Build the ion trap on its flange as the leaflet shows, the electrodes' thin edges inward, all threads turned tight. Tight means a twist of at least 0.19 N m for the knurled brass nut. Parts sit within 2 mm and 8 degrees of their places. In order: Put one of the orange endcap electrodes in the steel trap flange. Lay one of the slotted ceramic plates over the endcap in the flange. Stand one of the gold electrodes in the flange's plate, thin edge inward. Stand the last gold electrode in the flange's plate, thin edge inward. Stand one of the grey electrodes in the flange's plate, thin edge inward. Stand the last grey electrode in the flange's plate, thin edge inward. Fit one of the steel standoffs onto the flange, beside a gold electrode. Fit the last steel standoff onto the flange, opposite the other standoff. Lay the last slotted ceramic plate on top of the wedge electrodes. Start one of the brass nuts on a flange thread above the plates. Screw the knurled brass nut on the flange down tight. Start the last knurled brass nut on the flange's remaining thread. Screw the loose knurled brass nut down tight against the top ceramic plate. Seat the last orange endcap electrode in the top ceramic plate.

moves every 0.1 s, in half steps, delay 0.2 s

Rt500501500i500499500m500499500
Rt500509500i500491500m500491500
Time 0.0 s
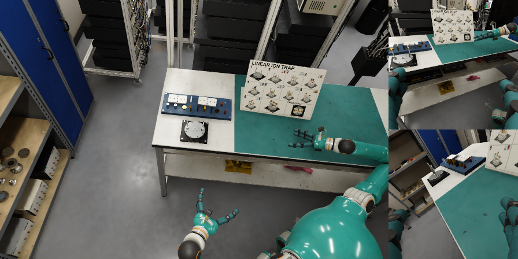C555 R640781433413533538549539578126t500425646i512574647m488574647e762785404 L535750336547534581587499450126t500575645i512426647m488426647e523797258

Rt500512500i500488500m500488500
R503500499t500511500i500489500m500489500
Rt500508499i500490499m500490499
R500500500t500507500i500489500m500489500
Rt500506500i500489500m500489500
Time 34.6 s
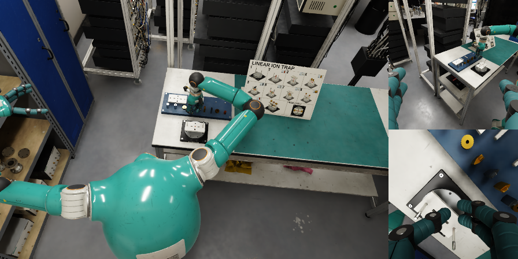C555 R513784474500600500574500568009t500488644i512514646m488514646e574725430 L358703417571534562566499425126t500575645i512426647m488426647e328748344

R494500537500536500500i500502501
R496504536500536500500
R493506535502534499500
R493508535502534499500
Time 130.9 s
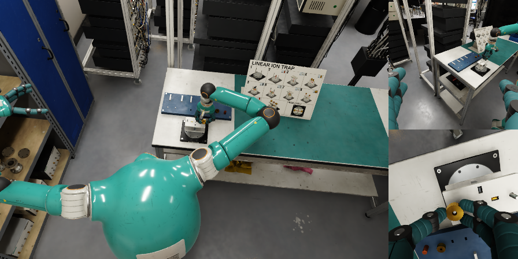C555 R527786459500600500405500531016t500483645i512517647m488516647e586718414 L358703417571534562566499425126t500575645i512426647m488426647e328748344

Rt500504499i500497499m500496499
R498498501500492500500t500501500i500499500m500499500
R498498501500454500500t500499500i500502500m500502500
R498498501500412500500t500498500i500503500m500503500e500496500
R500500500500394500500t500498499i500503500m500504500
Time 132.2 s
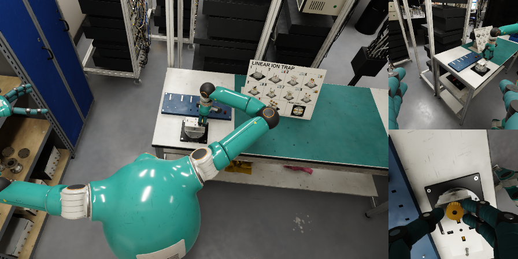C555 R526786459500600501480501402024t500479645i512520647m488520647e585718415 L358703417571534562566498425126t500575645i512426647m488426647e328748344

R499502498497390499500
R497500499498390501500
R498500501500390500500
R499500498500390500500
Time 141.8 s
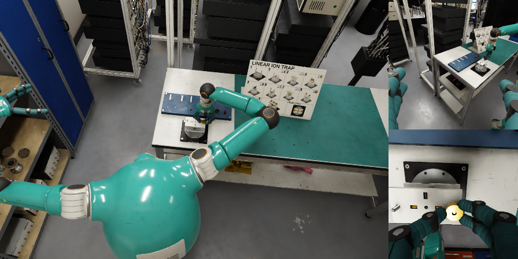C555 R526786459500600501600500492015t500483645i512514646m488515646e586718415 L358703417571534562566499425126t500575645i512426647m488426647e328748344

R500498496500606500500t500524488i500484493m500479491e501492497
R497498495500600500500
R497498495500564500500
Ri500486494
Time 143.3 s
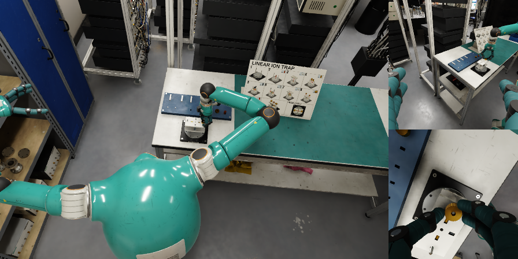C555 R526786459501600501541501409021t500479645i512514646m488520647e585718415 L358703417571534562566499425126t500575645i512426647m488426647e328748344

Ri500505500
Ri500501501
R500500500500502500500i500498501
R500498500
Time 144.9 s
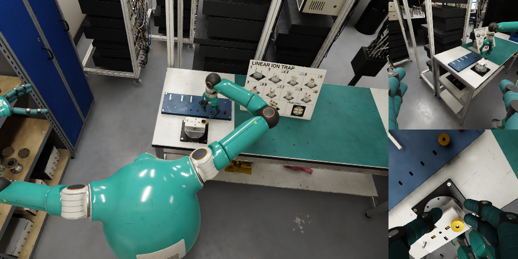C555 R533779469500600501579501439029t500476645i512523647m488522647e585718415 L358703417571534562566499425126t500575645i512426647m488426647e328748344

R519512528500462500500
R519514528500464500500
R518516527500464500500
R516516528500462500500
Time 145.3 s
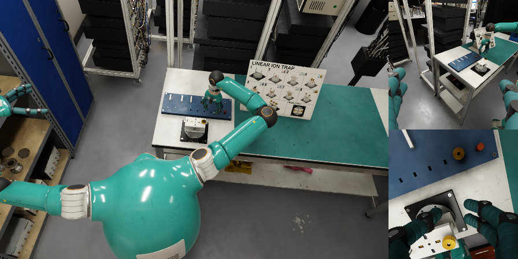C555 R537782475500600501593501464029t500476645i512523647m488522647e584720417 L358703417571534562566499425126t500575645i512426647m488426647e328748344

R516516528502462499500
R517518529502462499500e494506510
R516518528500462500500e492504511
R515518526500462500500
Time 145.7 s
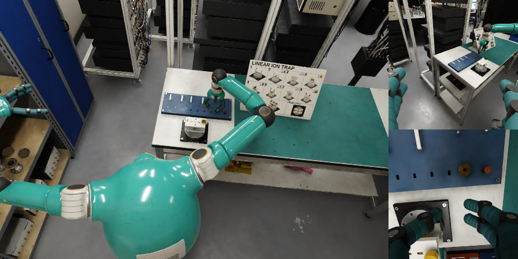C555 R541786481500600501600500491029t500476645i512523647m488522647e583723420 L358703417571534562566499425126t500575645i512426647m488426647e328748344

R517518525500464500500
R516526523500464500500
R515526524500462500500
R514526522500462500500
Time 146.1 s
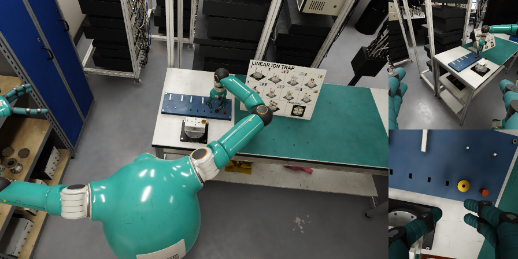C555 R545790487500600500598500519029t500476645i512523647m488522647e581724422 L358703417571534562566499425126t500575645i512426647m488426647e328748344

R512528519500462500500
R509530513502466499500
R504528507502476499500
R502522504500486500500
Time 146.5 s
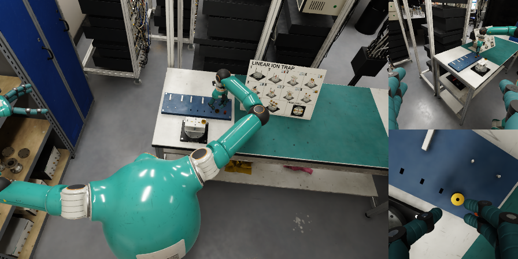C555 R548796492500600500589500547029t500476645i512523647m488522647e579728425 L358703417571534562566499425126t500575645i512426647m488426647e328748344

R501512502500494500500
hold
hold
R500508500
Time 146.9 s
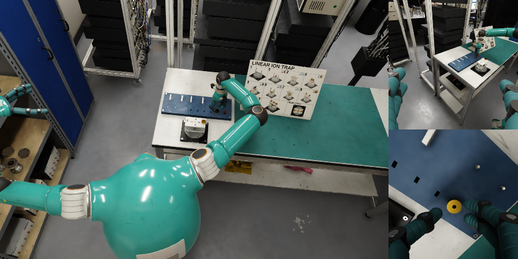C555 R548800493500600500582500557029t500476645i512523647m488522647e579730426 L358703417571534562566499425126t500575645i512426647m488426647e328748344

R500518500
R500522500
R500518500
R500514500
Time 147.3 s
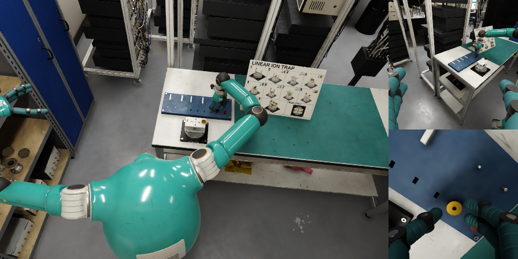C555 R548802493500600501582499557029t500476645i512523647m488522647e579731426 L358703417571534562566499425126t500575645i512426647m488426647e328748344

R500510500
hold
R500502500
hold
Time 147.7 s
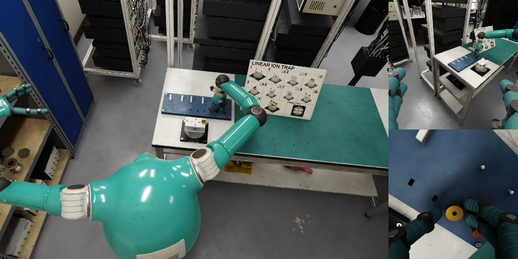C555 R548806493500600501582499557029t500476645i512523647m488522647e578732426 L358703417571534562566499425126t500575645i512426647m488426647e328748344

hold
Rt500504500i500495500m500495500
Rt500505500
Ri500495500m500495500
Rt500505500i500494500m500495500
Rt500505500m500496500
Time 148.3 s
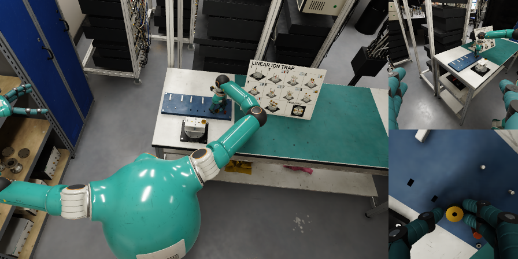C555 R548806493500600501582499557024t500479645i512520647m488520647e578733426 L358703417571534562566499425126t500575645i512426647m488426647e328748344

Rt500503499i500498499m500497499
Rt500506498i500496498m500495498
Rt500508496i500494497m500493497
R500498500
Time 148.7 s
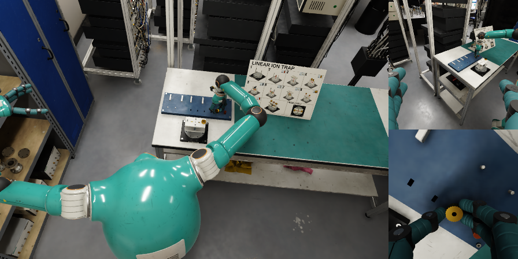C555 R548806493500600501582499557018t500482646i512516647m488517647e578733426 L358703417571534562566499425126t500575645i512426647m488426647e328748344

R500486500500498500500t500509497i500494498m500493498
R496470497500494500500
R485456488500484500500
R470448477500476500500m500492497
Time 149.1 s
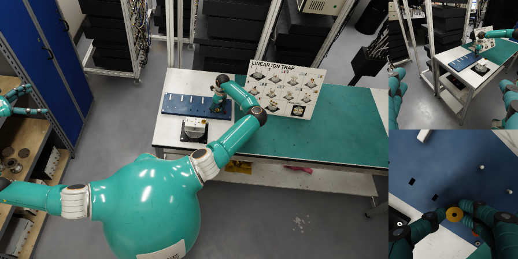C555 R548804493500600501581499558016t500483645i512515646m488516647e578732426 L358703417571534562566499425126t500575645i512426647m488426647e328748344

R456446466500470500500
R445450458500466500500
R439456455500464500500
R439462450500464500500
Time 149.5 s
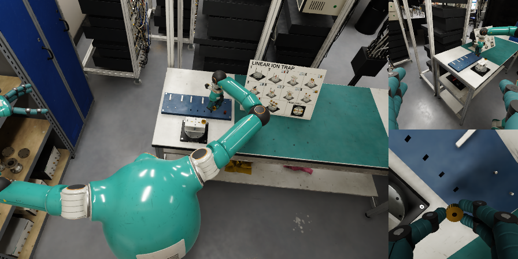C555 R541793487500600501569499573016t500483645i512515646m488516647e580727424 L358703417571534562566499425126t500575645i512426647m488426647e328748344

R436466450500464500500
R434468450498464501500
R434472450498466501500
R434474450500466500500e485492514
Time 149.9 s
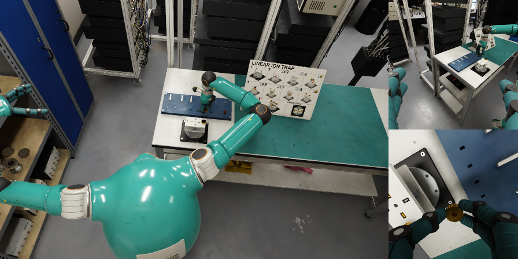C555 R527785476500600502546498589016t500483645i512515646m488516647e580724423 L358703417571534562566499425126t500575645i512426647m488426647e328748344

R437480451500466500500e480494519
R441486454498468501500e479498520
R449494461498474501500
R459500469500480500500
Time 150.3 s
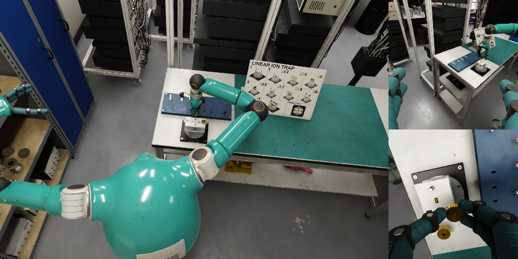C555 R512780466500600502522498598016t500483645i512515646m488516647e577723426 L358703417571534562566498425126t500575645i512426647m488426647e328748344

R475514481498488501500
R490516494498494501500
hold
R500504500
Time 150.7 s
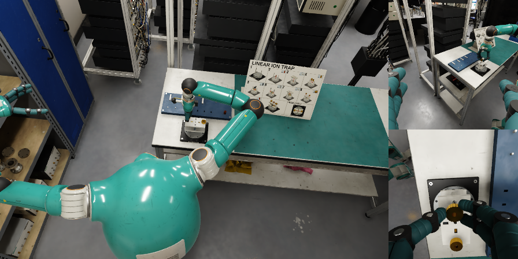C555 R505781460500600501509499600016t500483645i512515646m488516647e573724430 L358703417571534562566498425126t500575645i512426647m488426647e328748344

hold
hold
R501502502
R501504502
R500506500
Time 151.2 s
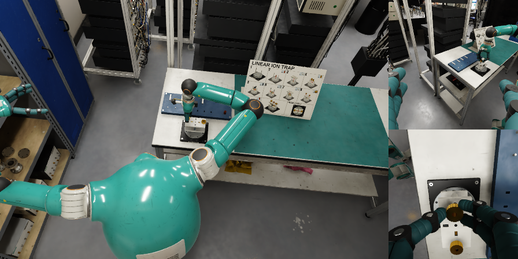C555 R505782460500600501508499600016t500483645i512515646m488516647e573725430 L358703417571534562566499425126t500575645i512426647m488426647e328748344

R500506500
R500506500
R500508500
R500508500
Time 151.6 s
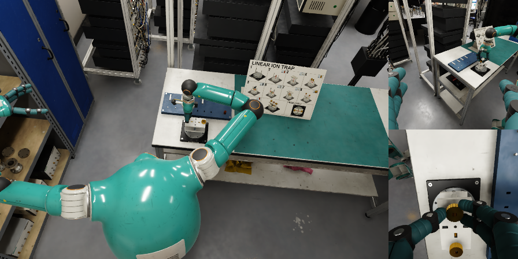C555 R505783460500600501508499600016t500483645i512515646m488516647e573725430 L358703417571534562566499425126t500575645i512426647m488426647e328748344

R500508500
R498506501
R500506500
hold
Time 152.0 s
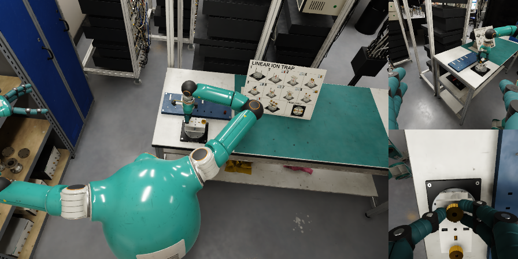C555 R505785460500600501508499600016t500483645i512515646m488516647e573726430 L358703417571534562566499425126t500575645i512426647m488426647e328748344

R500500500
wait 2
R500500500
R500500500500508500500
R500500500500544500500
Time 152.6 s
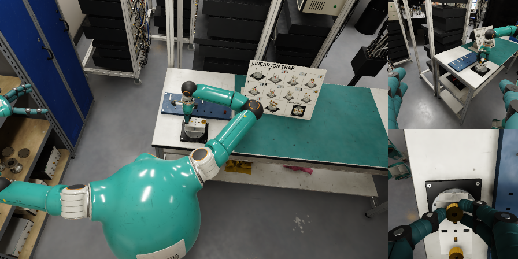C555 R505785460500600501508499600016t500483645i512515646m488516646e573726431 L358703417571534562566499425126t500575645i512426647m488426647e328748344

R498500501500584500500
R498500501500602500500
R499500503500604500500
R499500503500604500500
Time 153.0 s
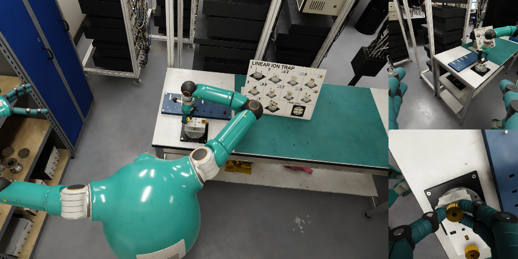C555 R504785461500600501549499587016t500483645i512515646m488516646e573726431 L358703417571534562566499425126t500575645i512426647m488426647e328748344

R499500503502604499500e498492501
R499500503502604499500
R499500503501604502500i500496499
R501500502501604502500
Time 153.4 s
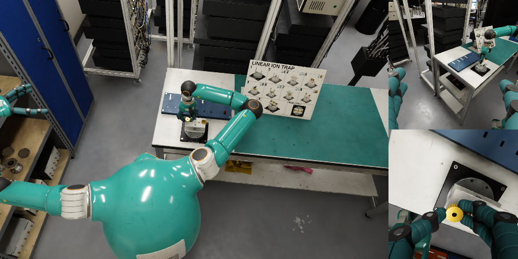C555 R504785461500600501596499528016t500483645i512515646m488516646e573726431 L358703417571534562566499425126t500575645i512426647m488426647e328748344

R501500502500604500500
R501500502500602500500
R501500502500604500500e500492500
R501500502500604500500
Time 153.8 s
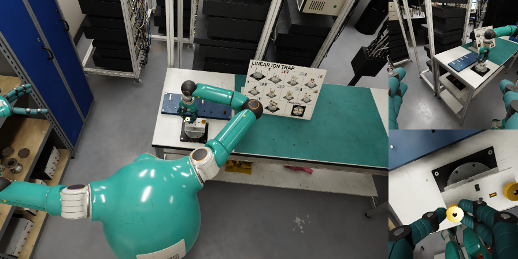C555 R504785461500600501588500452016t500483645i512516646m488517646e573726431 L358703417571534562566499425126t500575645i512426647m488426647e328748344

R501500502502604499500
R503500501502604499500
R503500501501604502500
R503500501501604502500
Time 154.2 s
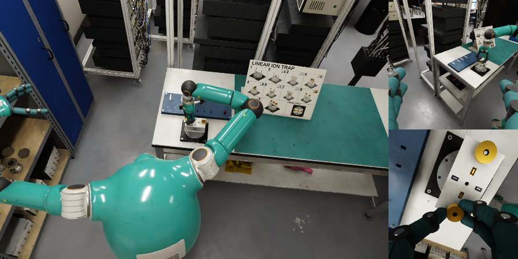C555 R505785461500600501529501404016t500483645i512516647m488517646e573725431 L358703417571534562566499425126t500575645i512426647m488426647e328748344

R502500499500604500500e499492498
R502500499500604500500
R502500499500604500500
R502500499500604500500
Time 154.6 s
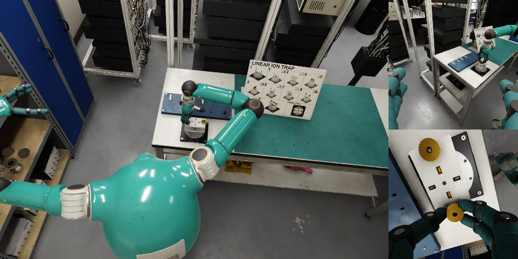C555 R505785461500600501453501412016t500483645i512516647m488517647e573724430 L358703416571534562566499425126t500575645i512426647m488426647e328748344

R500500500500604500500
R500500500500606500500
R500500500500598500500
R500500500500560500500
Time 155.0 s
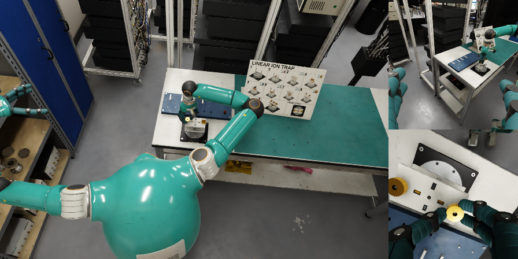C555 R505785461500600501404500471016t500483645i512516647m488517646e573724430 L358703417571534562566499425126t500575645i512426647m488426647e328748344

R500500500502522499500
hold
hold
R499500503500498500500t500506498m500494498
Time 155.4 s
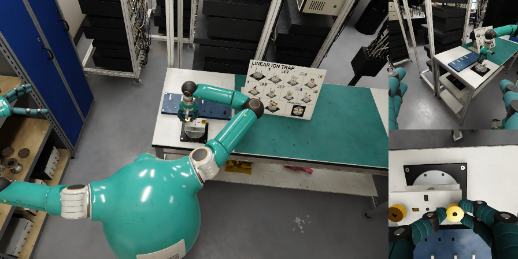C555 R505785461500600501400500508016t500483645i512516647m488517646e573724430 L358703417571534562566499425126t500575645i512426647m488426647e328748344

R499500503500490500500t500502499i500498499m500498499
R499500503500452500500t500499500i500501500m500501500e500494500
R499500503498412501500t500498500i500502500m500502500
R499500503498394501500t500497500i500503500m500504500
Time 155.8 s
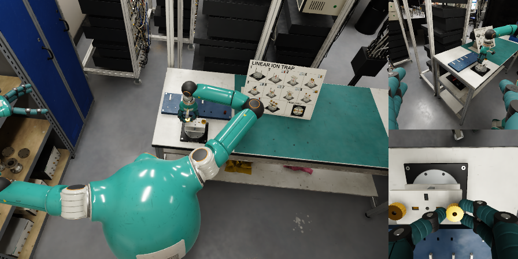C555 R505785461500600501400500500017t500482645i512516647m488517646e573724430 L358703416571534562566499425126t500575645i512426647m488426647e328748344

R499500503500390500500m500503500
R500500500500390500500i500502500
R500500500499390498500
R498500501500390500500e496498502
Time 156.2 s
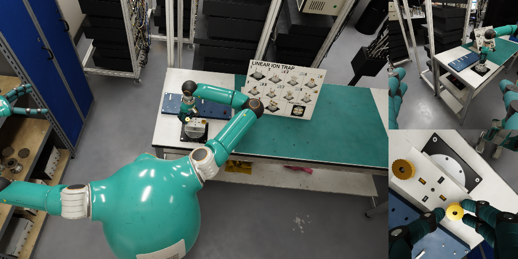C555 R505785461500600501429500429023t500480645i512520647m488520647e573724430 L358703417571534562566499425126t500575645i512426647m488426647e328748344

R498502501500392500500
R497500499500390500500
R497500499500390500500t500499500
R500500500500390500500
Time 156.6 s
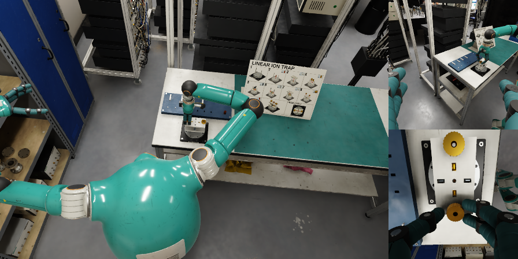C555 R505786461500600501504501400024t500479645i512520647m488520647e573724430 L358703417571534562566499425126t500575645i512426647m488426647e328748344

R500500500500390500500
R499500498500390500500e498498501
R499500498499390498500
R499500498500392500500
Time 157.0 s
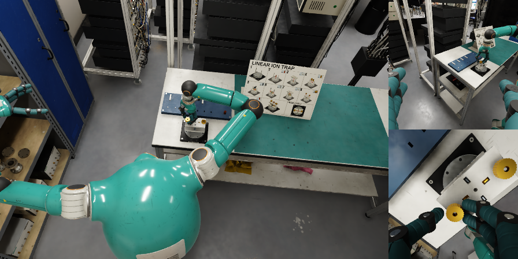C555 R504785461500600501576501435025t500478645i512520647m488520647e573725431 L358703417571534562566499425126t500575645i512426647m488426647e328748344

R499500498500392500500
R502500499500390500500
R502500499500390500500
R500500500500390500500e500498500
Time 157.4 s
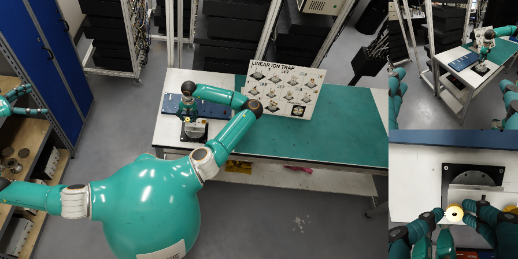C555 R504786461500600501599500512025t500478645i512520647m488520647e573726431 L358703417571534562566499425126t500575645i512426647m488426647e328748344

R499500498500390500500
R502500499500390500500
R502500499500392500500
R502500499499392498500
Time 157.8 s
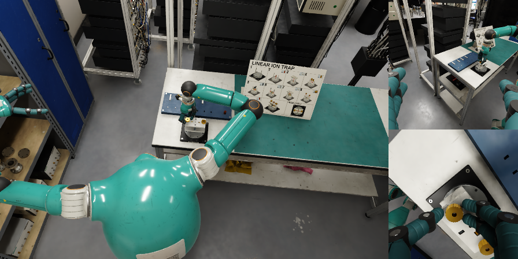C555 R504786461500600501558499581025t500478645i512520647m488520647e573726431 L358703417571534562566498425126t500575645i512426647m488426647e328748344

R502500499499390498500e500498500
R501500502500390500500
R501500502500390500500
R503500501500392500500
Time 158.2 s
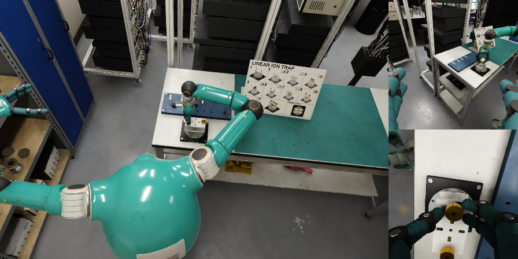C555 R505786460500600501480499598025t500478645i512520647m488520647e573727431 L358703417571534562566499425126t500575645i512426647m488426647e328748344

R501500502500398500500
R500500500500436500500
hold
R500500500499496498500
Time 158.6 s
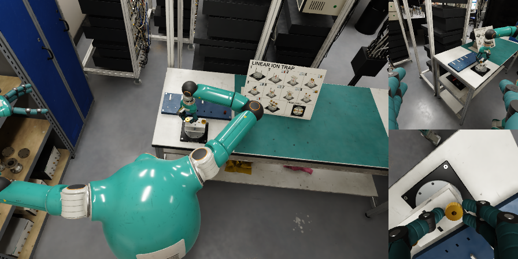C555 R505786461500600501418499557025t500478645i512520647m488520647e574727430 L358703417571534562566499425126t500575645i512426647m488426647e328748344

hold
R500500500
Rt500504500i500495500m500496500
R500500500500502500500t500505500m500495500
Rt500505500i500495500m500495500
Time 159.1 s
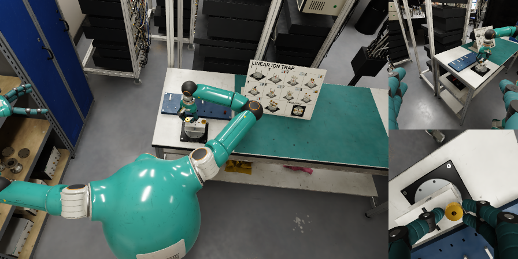C555 R505786461500600501416500554025t500478645i512520647m488520647e573728431 L358703417571534562566499425126t500575645i512426647m488426647e328748344

R500500500500502500500t500501500i500499500m500499500
R500500500500510500500t500504498i500497498m500498499
R500500500501548502500t500507497i500494497m500496498
R499500498501588502500e501492497
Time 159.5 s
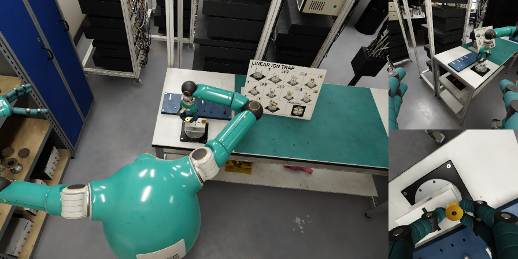C555 R505786461500600501416500555018t500481646i512517647m488516647e573728431 L358703417571534562566499425126t500575645i512426647m488426647e328748344

R497500499500606500500t500507498i500494499m500495499
R497498499500608500500t500506498i500495499m500497499
R498498501501610502500
R498500501501610502500
